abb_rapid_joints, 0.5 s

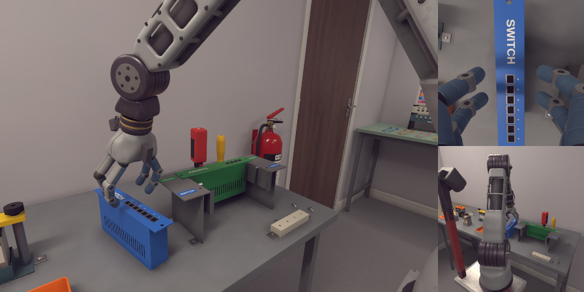R joints -28 26 107 -8 31 112, 830 260 137, 28 6 -96, 20 -98 0, 61, tips 18 -38 146, 18 39 147, -18 39 146, -18 -39 146. Torso joints 379. Base. Camera 336 412 377, 74 -61 -27, -63 -78 3
MoveAbsJ [-27.6,25.9,106.6,-8.3,31.4,112.4], vmax, fine, tool0;
g_MoveTo 61.0;
Set_thumb [18.2,-38.5,146.3];
Set_index [18.4,38.5,146.6];
Set_middle [-18.4,38.6,146.1];
Set_ring [-18.4,-38.7,146.4];
Set_torso [378.5];
Set_base [0.0,0.0,0.0];

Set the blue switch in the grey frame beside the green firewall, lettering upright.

MoveAbsJ [-27.9,28.8,108.1,-10.5,27.2,115.0], vmax, fine, tool0;
g_MoveTo 61.4;
Set_thumb [18.2,-38.2,146.3];
Set_index [18.4,38.4,146.6];
Set_middle [-18.4,38.4,146.1];
Set_ring [-18.4,-38.5,146.5];
Set_base [0.0,-0.1,0.0];
